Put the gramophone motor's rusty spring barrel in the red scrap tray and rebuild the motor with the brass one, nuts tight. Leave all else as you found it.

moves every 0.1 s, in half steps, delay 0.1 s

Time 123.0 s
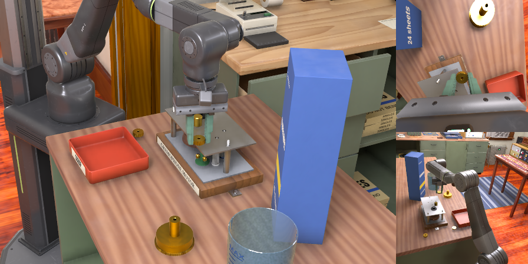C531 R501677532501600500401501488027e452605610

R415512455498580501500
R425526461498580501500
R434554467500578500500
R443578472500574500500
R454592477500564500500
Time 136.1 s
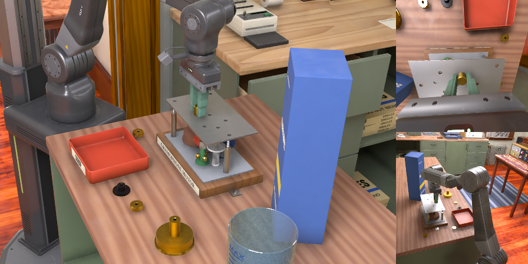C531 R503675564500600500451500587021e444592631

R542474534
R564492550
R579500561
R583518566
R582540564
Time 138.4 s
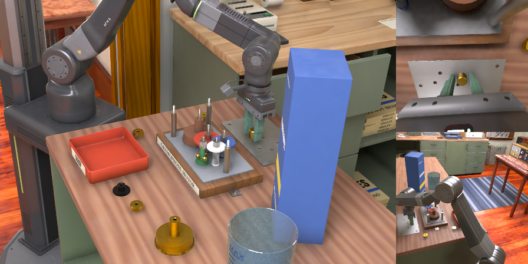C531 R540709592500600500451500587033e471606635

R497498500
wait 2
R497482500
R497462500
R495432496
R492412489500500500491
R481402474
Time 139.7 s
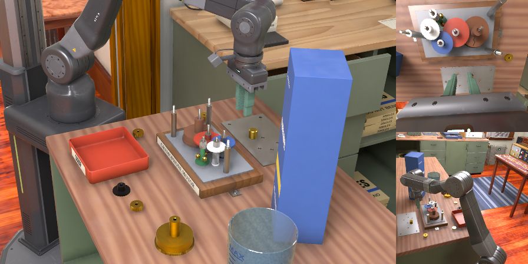C531 R530682575500600500453500588024e460600632

R447500420500506500500
R453500428500506500500
R459498441
R466498450499504498500
R475500462
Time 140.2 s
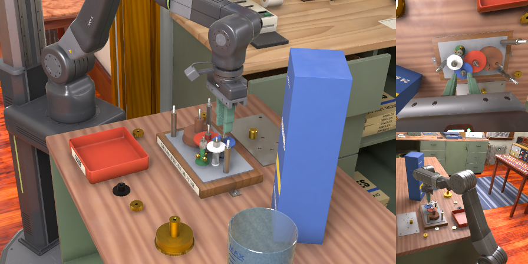C531 R518682556500600500456500590024e457601623

R482500471498502501500
R488506484498502501500
R492510493
R496508498
hold
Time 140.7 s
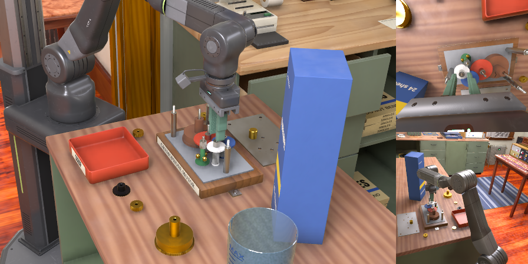C531 R514684550500600500458500591024e456602619

R498498501
hold
R498500501
R500510503
R498520504
R498524504
R497520502
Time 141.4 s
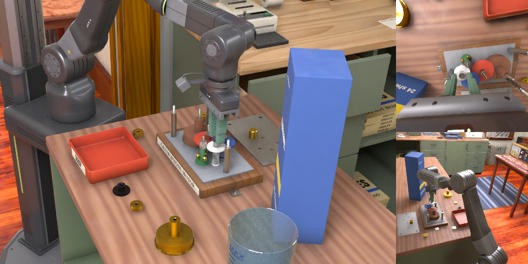C531 R514686550500600500458500591024e457603619

R498510501
R498502501
hold
R500500503500500500476
hold
R498498501
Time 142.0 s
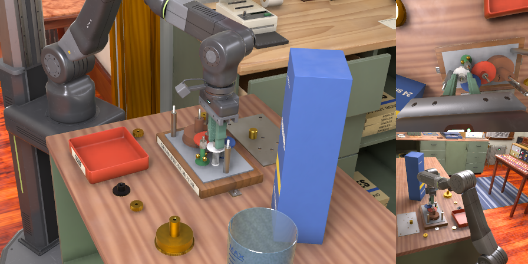C531 R514689550500600500458500591024e457603618

hold
hold
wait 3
R498482501
R498462501
R497430502
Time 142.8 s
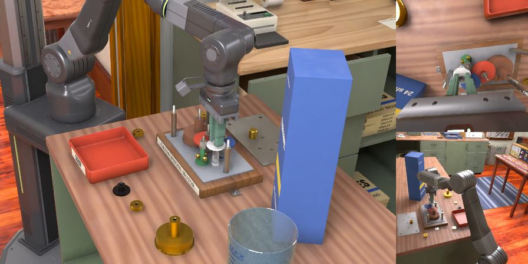C531 R514687550500600500458500591015e457603618

R498412504
R497418502
R492442503
R479470508
R461488514
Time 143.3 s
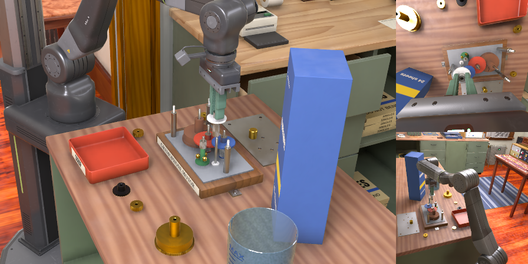C531 R513669550500600500458500591015e454600621

R437498522
R418498527
R408498533
R406504531
R415528530
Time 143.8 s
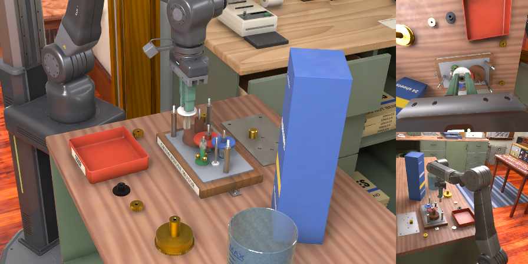C531 R491669557501600500458501591015e438590631

R427554526
R441580521
R452594515
R465590513
R475574510
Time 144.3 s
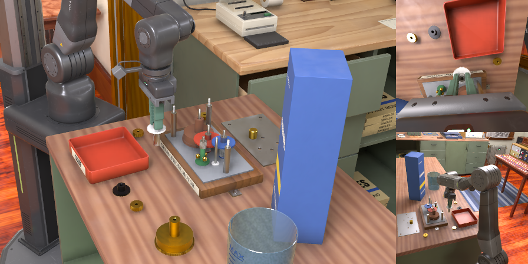C531 R477688562500600500458500591015e433588633

R486552505
R494530502500500500510
R498512501
R500502503
hold
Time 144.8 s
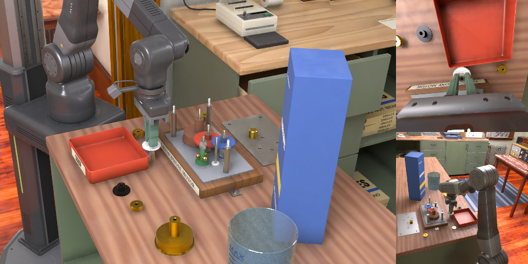C531 R475698563500600500458500591023e435589630

hold
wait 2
R498482501
R503460500
R517436500
R534426500
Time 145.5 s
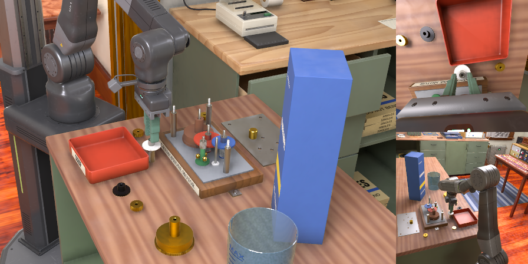C531 R476693563500600500458500591025e434589631

R559442496
R580468494
R597488491
R602496490
R596500492
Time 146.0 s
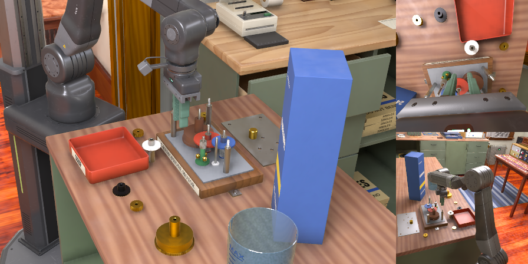C531 R496682561500600500458500591025e440591630

R584500493
R568498495
R556498496
R542502497
R530506498
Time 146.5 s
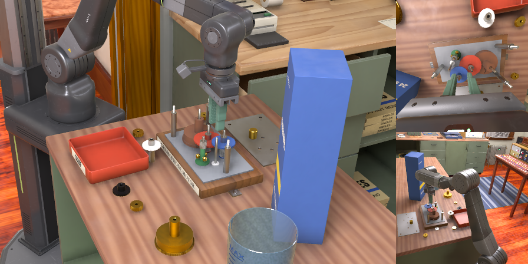C531 R515682559500600500458500591025e454598625

R516516501
R506522501
R500516500
hold
hold
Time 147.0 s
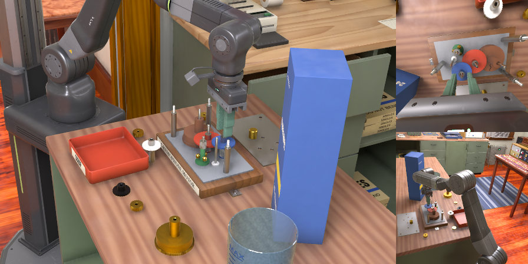C531 R519686558500600500458500591025e457601623

hold
R497510502
R497520502
R498524501
R498520501
R498512501
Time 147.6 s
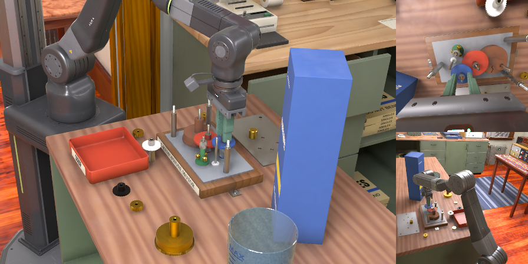C531 R519690558500600500458500591025e458602623

hold
R498498501
R498498501500500500475
hold
R498498501
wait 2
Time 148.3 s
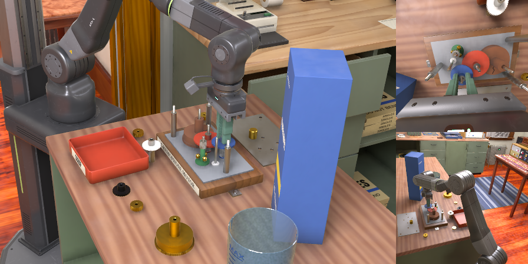C531 R519692558500600500458500591016e459602622

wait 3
R498484501
R498464501
R497436502
R498416501
R497414500
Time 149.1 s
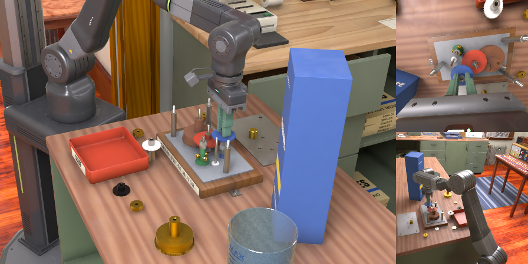C531 R519684558500600500458500591015e457601623

R495426496
R485452483
R476478470
R463494450
R453498435
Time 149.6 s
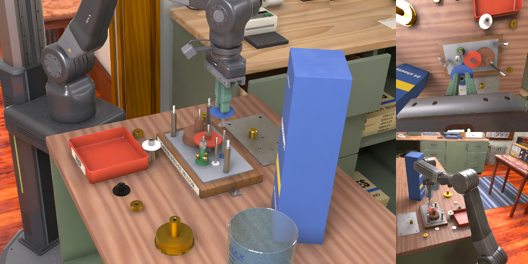C531 R516669555500600500458500591015e454599623

R445498424
R441500419
R442508421
R448520429
R454548440
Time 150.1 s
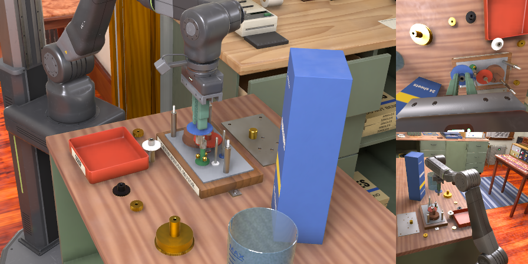C531 R502670535500600500458500591015e452603612

R461574449
R469590458
R475592466
R482582479
R488566487
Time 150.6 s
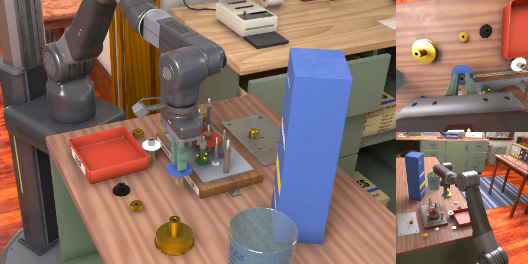C531 R493689521500600500458500591015e451610602

R494542495
R497526500500500500510
R500510503
hold
hold
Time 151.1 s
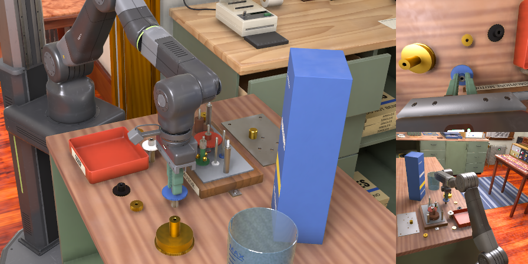C531 R491700519500600501458500591015e452613598

hold
hold
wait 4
R501498504
hold
hold
